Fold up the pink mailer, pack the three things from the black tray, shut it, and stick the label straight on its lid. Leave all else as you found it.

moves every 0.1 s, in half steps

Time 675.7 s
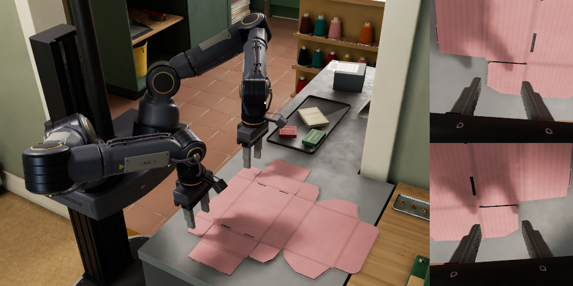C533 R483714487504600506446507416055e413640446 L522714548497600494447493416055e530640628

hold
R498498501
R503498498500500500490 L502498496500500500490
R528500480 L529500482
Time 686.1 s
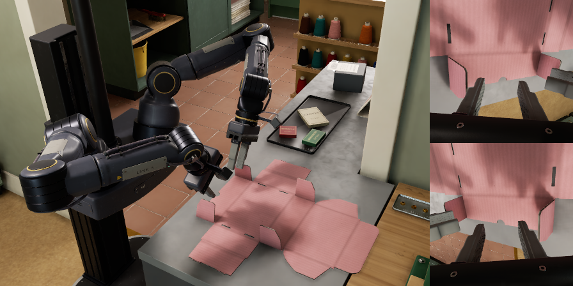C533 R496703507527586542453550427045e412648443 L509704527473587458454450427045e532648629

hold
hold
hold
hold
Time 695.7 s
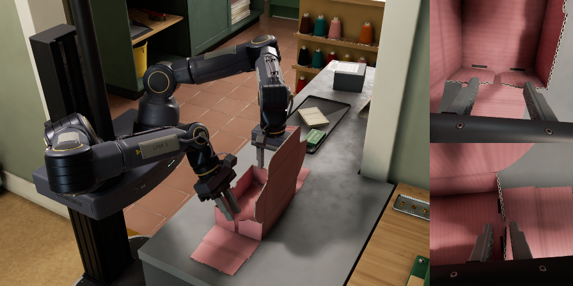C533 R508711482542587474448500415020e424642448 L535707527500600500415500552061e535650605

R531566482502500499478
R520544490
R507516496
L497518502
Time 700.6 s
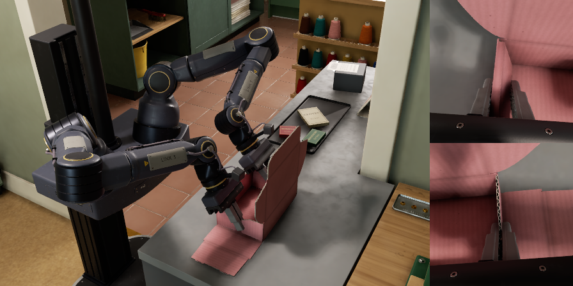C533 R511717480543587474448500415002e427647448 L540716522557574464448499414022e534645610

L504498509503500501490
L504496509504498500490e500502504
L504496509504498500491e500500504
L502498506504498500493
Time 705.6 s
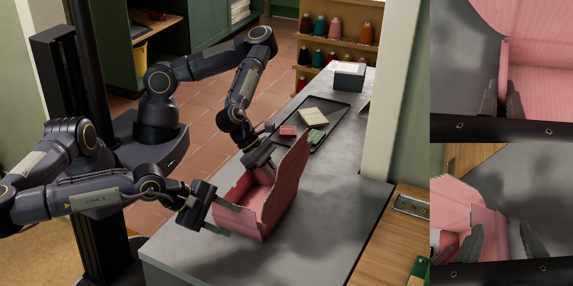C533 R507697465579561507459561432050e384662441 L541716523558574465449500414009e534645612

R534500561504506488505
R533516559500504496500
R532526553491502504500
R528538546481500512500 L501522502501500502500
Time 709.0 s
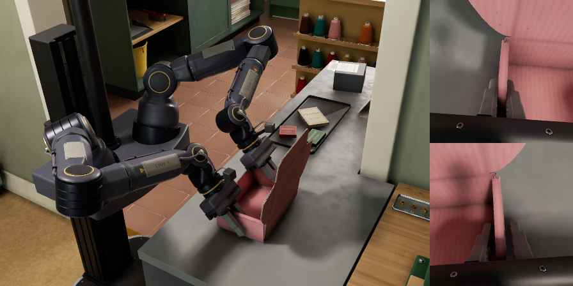C533 R514718479557575466449500414024e427654445 L541716523558574466449500414009e534645612

R507510493491500504500
R511508491483500506500
R512508490
R510506494
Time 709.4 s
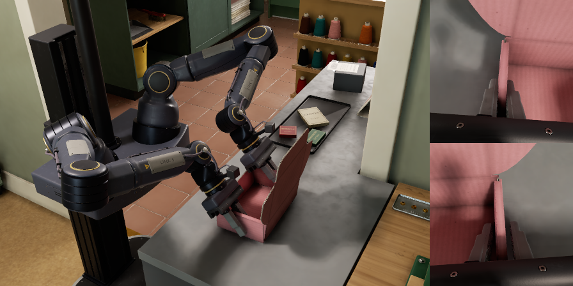C533 R515718478554575462449493414024e430653447 L541716523558574466449500414009e534645612

R507484496506502494500
R506454498512502490500
R493424504
R481402512502496499536e463438505
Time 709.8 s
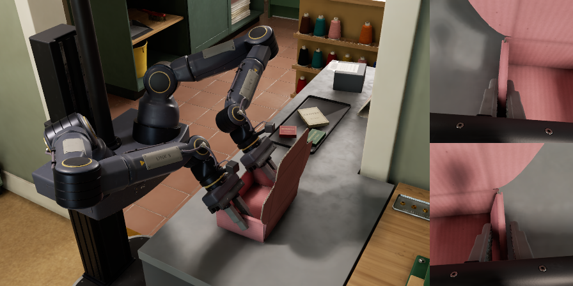C533 R515710478557575466448500414024e426648447 L541716523558574465449500414009e534645612

R476390518490470514500e454424513
R478386521481440529500e450420518
R490384525474424538500e465430523
R505386526473420539500e495448525
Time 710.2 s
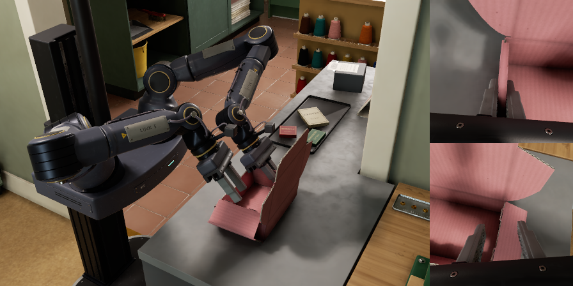C533 R511688482554581476480484403051e417634450 L541716523558574465448500414009e534645612

R520384528473418539500e527464528
R532390524473420539500e558476531
R552396519471418540500e590484544
R570412509473420539500e613490558
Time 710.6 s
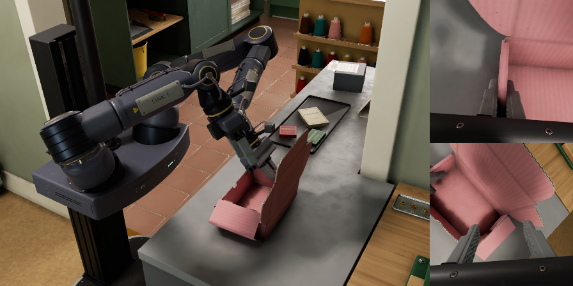C533 R517665486541590486541469414060e427628457 L541716523558574465448500414009e534645612

R584442498474426538500e623502569
R593468490475430535465e624508582
R572504487482450524500e589516561
R543532489e548522526
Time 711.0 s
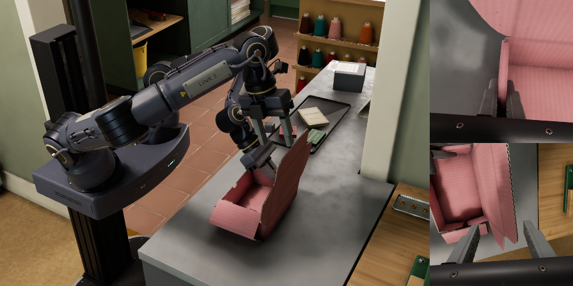C533 R534657485524596488582474449060e450629471 L541716523558574465448500414009e534645611

R520552487496494500500e513526494
R512556490497500499460e506526487
R509542492499500498460
R505520497499502498472
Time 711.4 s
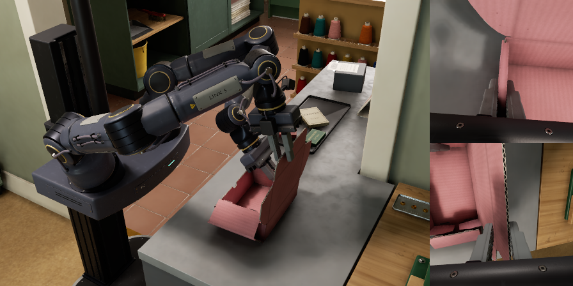C533 R538667483523596487583473451014e452634469 L541716523558574465448500414009e534645612

hold
hold
hold
hold
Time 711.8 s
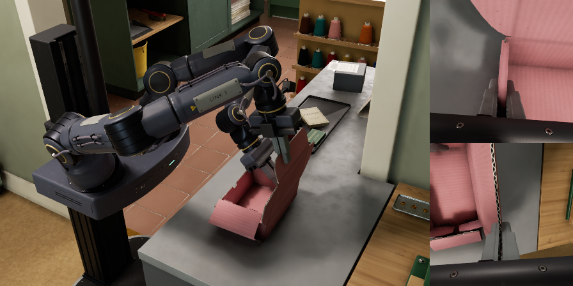C533 R538668483523596487583474451002e453634469 L541716523558574465448500414009e534645612

R500500500
R500504500497498495500
R499506498487500480500
R497510499474500460500
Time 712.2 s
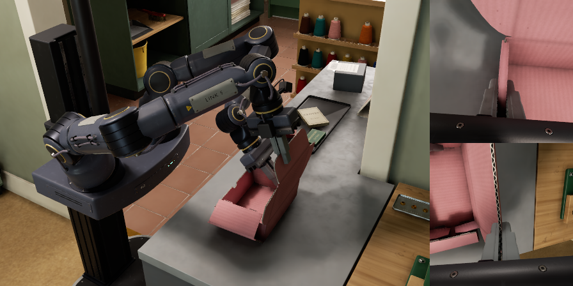C533 R538668483531593482580464452002e450634468 L541716523558574465448500414009e534645612

R494512502465500446500e426486452
R492512503462500441500e432486461
R506520494464500440500e456498472
R528532480463500438500e481516479
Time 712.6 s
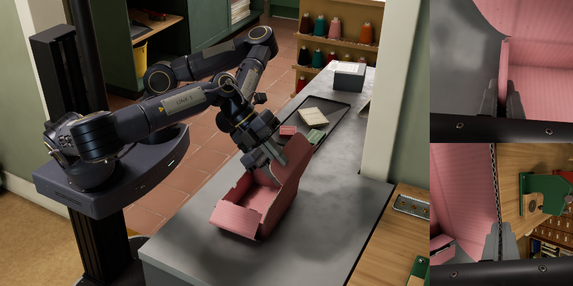C533 R538671483566565462555424467002e437631460 L541716523558574465449500414009e534645612

R539542472463502438500e510542482 L500522504
R539548472463502443540e527564483
R527538483474500460540
R511522491488500481540
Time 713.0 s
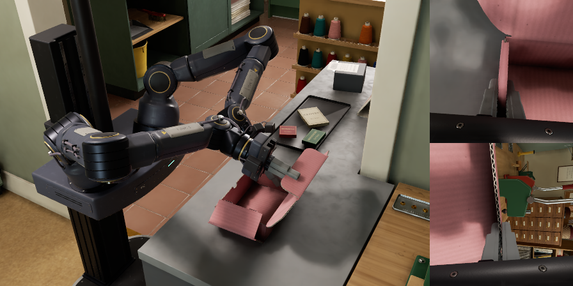C533 R545678479583527452523404486002e441641456 L541716523558574465449500414009e534645612

R501508497498500497540
R497504499501500502540
R500502500501500502529
hold
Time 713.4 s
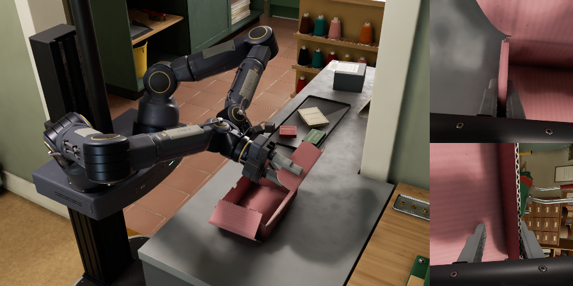C533 R545679479583527452523404486042e441642456 L541716523558574465449500414009e534645612

hold
R498502501
R480496510
R454486528
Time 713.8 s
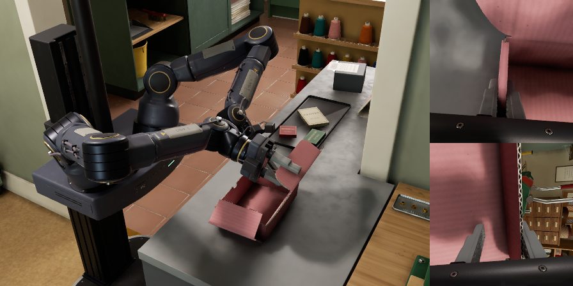C533 R543678480583528452524404486046e441642456 L541716523558574465449500414009e534645612

R432478539e478474500
R429476541e479474501
R427476542e482472505
R430476543e484468508
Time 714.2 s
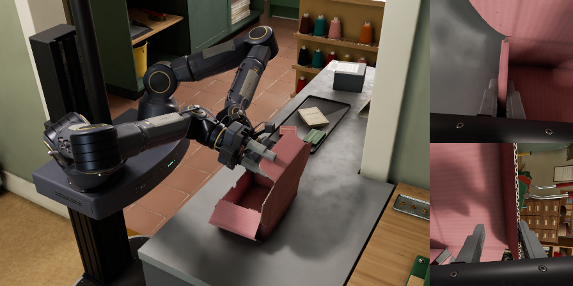C533 R528674489583528452524404486045e436636456 L541716523558574465449500414009e534645612

R445482533e488476508
R473490517
hold
hold
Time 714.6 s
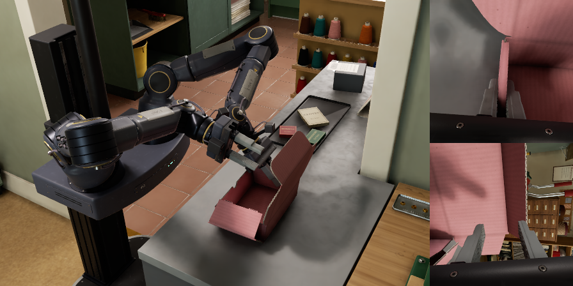C533 R523672492583528452524404486045e435632457 L541716523558574465449500414009e534645612

hold
hold
R501500502
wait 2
R496500500506502498497 L500522504501500502508
R475504490533512496496 L500526504
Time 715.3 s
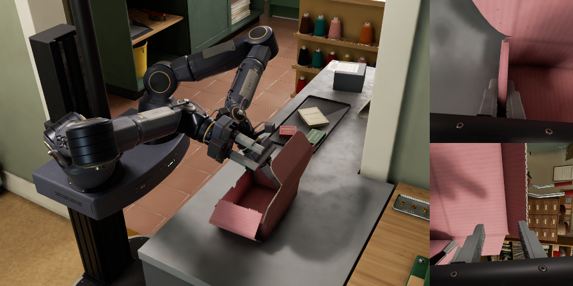C533 R523672492583528452523404484045e435633457 L541716523558574465449500414009e534645612

R454510477563522490500e453528464 L500530504
R447518465580528487500e434546450 L500534504
R452526459586530485500e427564445 L500538504
R459528455586530485500e420570449 L499524503500500500508
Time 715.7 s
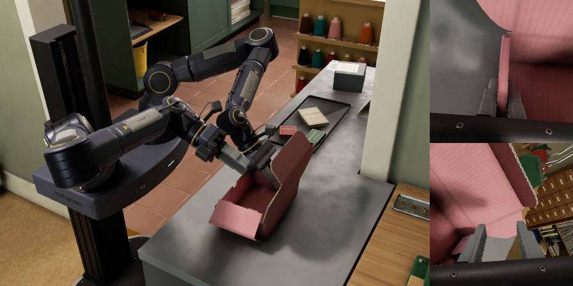C533 R514675486578546456509423436041e423641448 L541718523557574466449500414010e534646611

R462532453584528486500e413582454
R467536452584528486500e411590462
R470540453586530485500e415602471
R475544454584530486500e418614479
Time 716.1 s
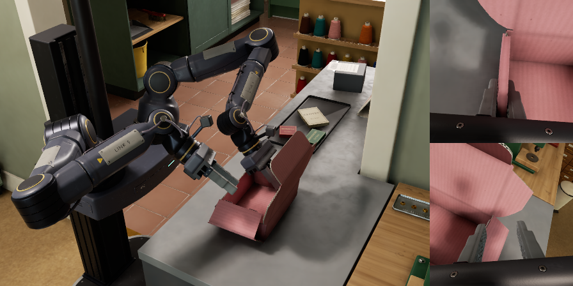C533 R507683476575560473487474404041e405659440 L541718523557575466449500414010e535646611

R481546455584528486500e421618491
R486550457584528486500e431622504
R490554459584528486500e439622516
R496558467584530486500e450624525
